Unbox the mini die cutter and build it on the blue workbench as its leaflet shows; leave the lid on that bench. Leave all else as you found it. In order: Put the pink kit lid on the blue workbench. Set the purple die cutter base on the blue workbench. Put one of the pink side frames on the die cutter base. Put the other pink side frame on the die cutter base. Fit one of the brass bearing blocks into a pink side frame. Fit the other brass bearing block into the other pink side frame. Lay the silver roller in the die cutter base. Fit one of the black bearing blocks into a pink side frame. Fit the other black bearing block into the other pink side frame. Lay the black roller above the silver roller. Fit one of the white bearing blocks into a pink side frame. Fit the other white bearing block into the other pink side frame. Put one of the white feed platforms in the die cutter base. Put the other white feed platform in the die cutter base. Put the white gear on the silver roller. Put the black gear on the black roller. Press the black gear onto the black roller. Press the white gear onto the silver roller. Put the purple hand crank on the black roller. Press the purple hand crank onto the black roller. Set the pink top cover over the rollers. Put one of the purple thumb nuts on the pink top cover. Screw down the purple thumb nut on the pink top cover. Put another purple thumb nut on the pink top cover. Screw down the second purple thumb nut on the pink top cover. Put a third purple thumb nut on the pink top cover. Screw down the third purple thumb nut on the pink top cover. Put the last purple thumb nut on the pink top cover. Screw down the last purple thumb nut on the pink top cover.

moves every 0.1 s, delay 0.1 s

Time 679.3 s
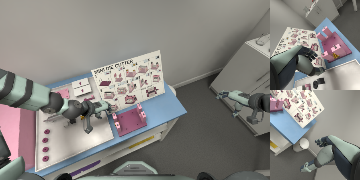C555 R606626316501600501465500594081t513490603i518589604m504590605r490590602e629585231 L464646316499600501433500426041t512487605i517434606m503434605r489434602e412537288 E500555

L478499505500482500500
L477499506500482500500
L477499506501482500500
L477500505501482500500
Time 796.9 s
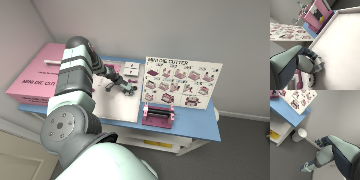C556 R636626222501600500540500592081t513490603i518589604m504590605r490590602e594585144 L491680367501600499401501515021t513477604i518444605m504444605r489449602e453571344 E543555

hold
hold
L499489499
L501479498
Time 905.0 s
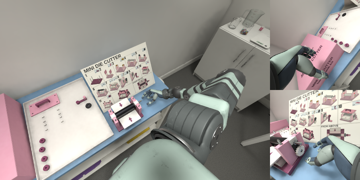C556 R521673345429550451444502583025t513513604i512565605m505536562r491534555e592590321 L373624221500600504542503410073t513503605i517418606m504418605r489418602e412518194 E455556

R500487499501500500500t500497500i500504500
R500474499502500499500t500495500i500505500
R499461499503501498500i500505500
R497453498504501497500
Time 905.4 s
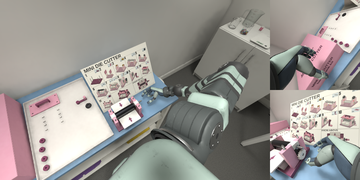C556 R521663346429552453445501583031t513509604i512569605m505536562r491534555e589579326 L372624221500600504542503410073t513503605i517418606m504418605r489418602e412518194 E455556

R494456498508502494500
R493466500512503491500
R493480500513504489500
R494491500514504488500
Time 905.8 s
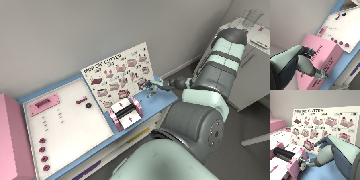C556 R519649346435568465448495585033t513508604i512571605m505536562r491534555e575557335 L373624221500600504542503410073t513503605i517418606m504418605r489418602e413518194 E455556

R494496500514504488500
R493498501513504488500e492487500
R493499501513504488500
R492498501512504487500
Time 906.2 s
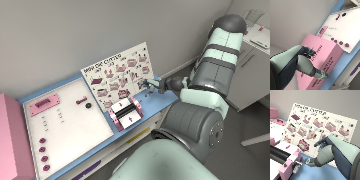C556 R516648348448584484452487587033t513508604i512571605m505536562r491534555e571551336 L373624221500600504542503410073t513503605i517418606m504418605r489418602e412518194 E455556

R492498501511504486500
R492498501510504485500
R492499501510504484500
R492499501509504484500
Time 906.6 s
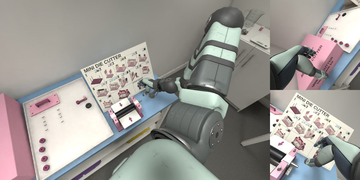C556 R513648349467595500453484587033t513508604i512571605m505536562r491534555e565547337 L373624221500600504542503410073t513503605i517418606m504418605r489418602e413518194 E455556

R492499501508504484500
R492499502507504484500
R493499501506504485500
R494500500505503486500e432477498
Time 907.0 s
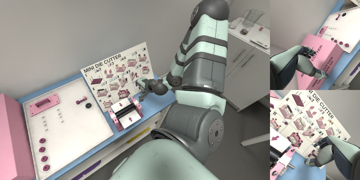C556 R510648351491599512455485588033t513508604i512571605m505536562r491534555e548540339 L373624221500600504542503410073t513503605i517418606m504418605r489418602e412518194 E455556

R494501500504503487500e425480491
R495500501503503488500e421486483
R497499502503503489500
R497499502503503488500
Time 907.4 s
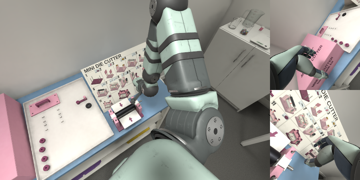C556 R509648351509598517455489589033t513508604i512571605m505536562r491534555e517534333 L373624221500600504543503410073t513503605i517418606m504418605r489418602e413518194 E455556

R496499503503504485500
R494500504503505483500
R493500504502505482500
R495500503502504483500
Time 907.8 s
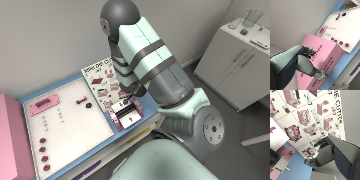C556 R506648353533593519458496591033t513508604i512571605m505536562r491534555e493537320 L373624221500600504543503410073t513503605i517418606m504418605r489418602e413518194 E455556

R497500503502503487500
R498500502501503491500
hold
R501500500500500499500
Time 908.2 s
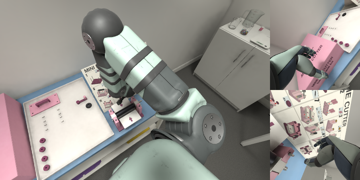C556 R505648354546587519461500592033t513508604i512571605m505536562r491534555e487539315 L373624221500600504542503410073t513503605i517418606m504418605r489418602e413518194 E455556

hold
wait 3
R502500500
R502500501
hold
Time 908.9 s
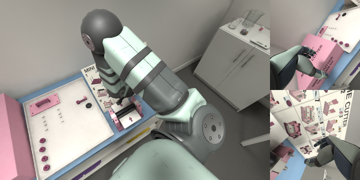C556 R505648354546587519461500592033t513508604i512571605m505536562r491534555e487539315 L373624221500600504542504410073t513503605i517418606m504418605r489418602e413518194 E455556

hold
hold
B502505505
B505516518
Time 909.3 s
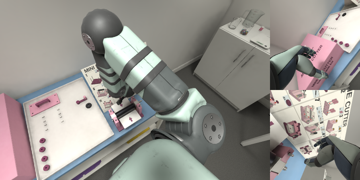C556 R505648354546587519461500592033t513508604i512571605m505536562r491534555e486539314 L373624220500600504542503410073t513503605i517418606m504418605r489418602e412518194 E455556

B509530534
B512541545
R494497494501500499500 B514546550
R497498496 B513543547
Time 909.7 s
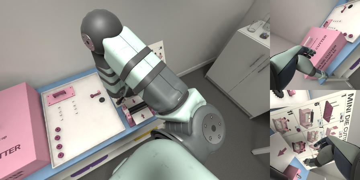C556 R504648354546587520461500592033t513508604i512571605m505536562r491534555e486539314 L372624220500600504543503410073t513503605i517418606m504418605r489418602e412518193 E455556

B510533537
B506519521
hold
hold
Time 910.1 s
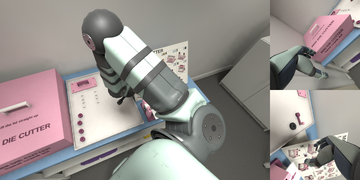C556 R507648355547586520461500592033t513508604i512571605m505536562r491534555e490540317 L375624222501600504542504410073t513503605i517418606m504418605r489418602e417517197 E455556

hold
hold
hold
hold
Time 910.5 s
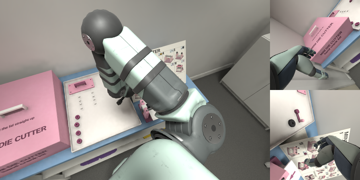C556 R505648354546587520461500592033t513508604i512571605m505536562r491534555e486540314 L373624220500600504542503410073t513503605i517418606m504418605r489418602e412518194 E455556

hold
hold
hold
hold
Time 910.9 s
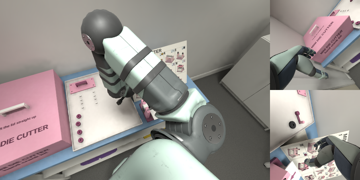C556 R505648354546586520461500592033t513508604i512571605m505536562r491534555e487540315 L373624221500600504542504410073t513503605i517418606m504418605r489418602e413517194 E455556

R493492503
R484484507
R477477511
R473477514
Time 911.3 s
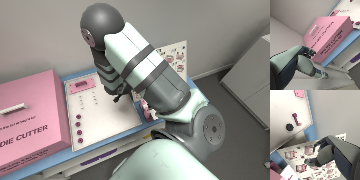C556 R499642357546586520461500592033t513508604i512571605m505536562r491534555e489534313 L373624221500600504542503410073t513503605i517418606m504418605r489418602e413518194 E455556

R472495516
R474519515
R479537512
R484544510500501501500
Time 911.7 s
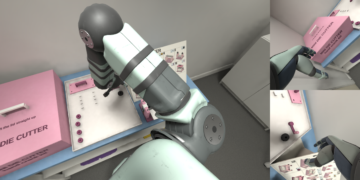C556 R487648363546586519461500592033t513508604i512571605m505536562r491534555e485541314 L373624221500600504542504410073t513503605i517418606m504418605r489418602e413518194 E455556

R487545508
R489541506
R492532504
R494523503 L502499499
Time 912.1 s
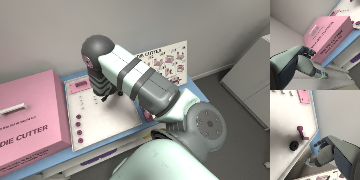C556 R482666366546587519462500592033t513508604i512571605m505536562r491534555e481558316 L373624220500600504542503410073t513503605i517418606m504418605r489418602e413517194 E455556

R497512502
hold
hold
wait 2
R501508499500500499500
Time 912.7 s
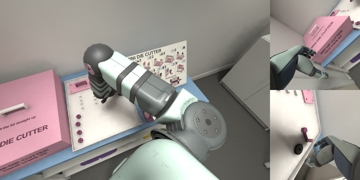C556 R481669367546587519461500592033t513508604i512571605m505536562r491534555e480561317 L373624220500600504542504410073t513503605i517418606m504418605r489418602e413518194 E455556

R500517499501500498500
R501520499501500498500
R501519499
R501517499
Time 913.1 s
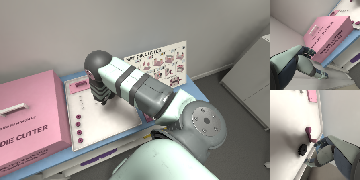C556 R481675366548585520461500592033t513508604i512571605m505536562r491534555e479570316 L373624220500600504542503410073t513503605i517418606m504418605r489418602e413518194 E455556

R502515500
R502509500
hold
hold
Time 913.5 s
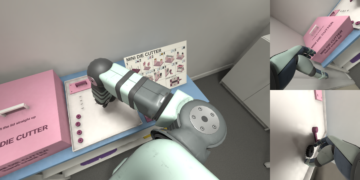C556 R480681366548585520461500592033t513508604i512571605m505536562r491534555e479574316 L373624220500600504542503410073t513503605i517418606m504418605r489418602e413518194 E455556

Rt500503500i500498500
Rt500506500i500495500
Ri500495500
Rt500505500i500495500
Rt500504500i500495500
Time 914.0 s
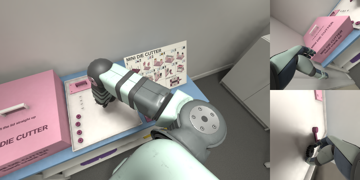C556 R480681366548585520461500592024t513514604i512565605m505536562r491534555e479574316 L373624220500600504542504410073t513503605i517418606m504418605r489418602e413518194 E455556

Rt500504500i500495500
Rt500504500i500495500
Rt500504500i500495500
Rt500504500i500495500
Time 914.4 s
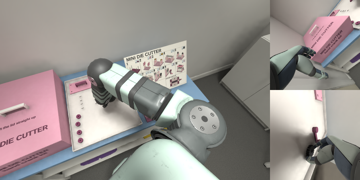C556 R480681366548585520461500592018t513517605i512560606m505536562r491534555e479574316 L373624220500600504542504410073t513503605i517418606m504418605r489418602e413518194 E455556

Rt500502500i500497500
Rt500507499i501493499m500500499r500500499
Rt501510498i502490498m500500497r500500497
hold
Rt501512497i501488497m500500497
Ri501488497m500500497r500500498
Rr500500498
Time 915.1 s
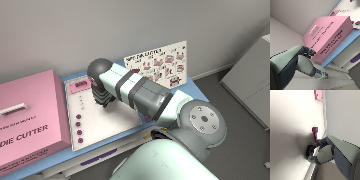C556 R480681366548585520461500592016t513519604i513559605m505536559r491534552e479574316 L373624220500600504542504410073t513503605i517418606m504418605r489418602e413518194 E455556

Ri502488497m500500497r500500498
R501498500t501512498r500500498
R501489500m500500498r500501498
R501479500
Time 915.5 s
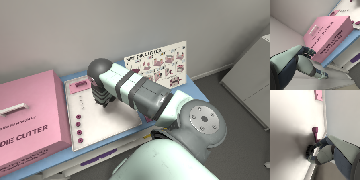C556 R481680366548585520461500592016t513519604i513559605m506536555r491534550e479572316 L373624220500600504542503410073t513503605i517418606m504418605r489418602e413518194 E455556

R502474498500499505500m500501498r500501498
R504473496499498509500
R505473495498497514500
R506473494497496517500
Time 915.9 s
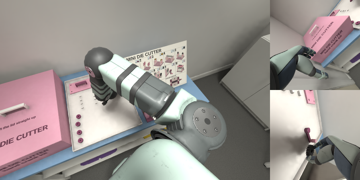C556 R481668365537591520459496591017t513519605i513559605m506537553r491535548e482558318 L373624220500600504542504410073t513503605i517418606m504418605r489418602e413518194 E455556

R506472493497495518500
R507472493497495518500
R507473493497496518500
R506474493497496518500
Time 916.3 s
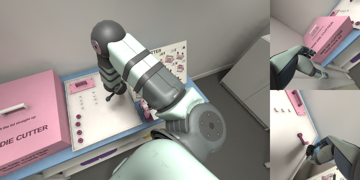C556 R482658362513597518455490589017t513519605i513559605m506537553r491535548e493543324 L373624220500600504542504410073t513503605i517418606m504418605r489418602e413518194 E455556

R506475493497496518500
R507477493496496518500
R507483493495496518500
R506490494494495518500
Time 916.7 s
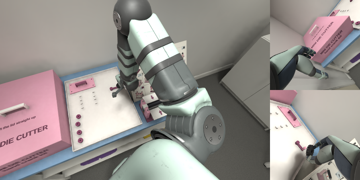C556 R484648359486598513454482587017t513519605i513559605m506537553r491535548e511535331 L373624220500600504542504410073t513503605i517418606m504418605r489418602e413518194 E455556

R505496495492495517500
R505499495491495517500
R505500495490495516500
R505499494489495515500
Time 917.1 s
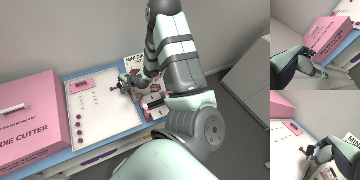C556 R485646356462593500454481587017t513519605i513559605m506537553r491535548e529542340 L373624220500600504542503410073t513503605i517418606m504418605r489418602e413518194 E455556

R505499494488495514500
R505500494487495513500
R505501494487496513500
R505501494487496513500
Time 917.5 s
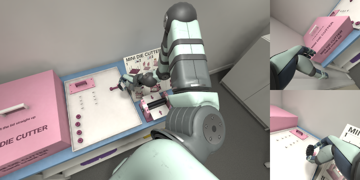C556 R486646353445581481451487586017t513519605i513559605m506537553r491535548e541550343 L373624220500600504542504410073t513503605i517418606m504418605r489418602e413518194 E455556

R504501494486496512500
R504501494486496512500
R504501494487496512500
R504501494488496511500
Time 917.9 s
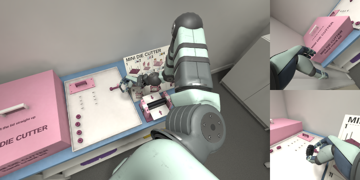C556 R487646350433564462447495585017t513519605i513559605m506537553r491535548e548558345 L373624220500600504542503410073t513503605i517418606m504418605r489418602e413518194 E455556

R503501495490497509500
R503500496493498507500
hold
hold
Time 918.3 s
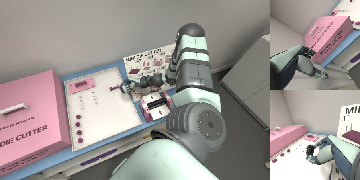C556 R488646348428550452444500583017t513519605i513559605m506537553r491535548e552564345 L373624220500600504542503410073t513503605i517418606m504418605r489418602e412518194 E455556

R500500499500500500500
hold
hold
Rt502513497r500501499
hold
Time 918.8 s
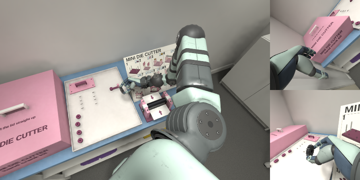C556 R488646348428550452444500583017t513519605i513559605m506537553r491536547e552564345 L373624220500600504542503410073t513503605i517418606m504418605r489418602e413518194 E455556

R500499499
hold
hold
hold
B498497498
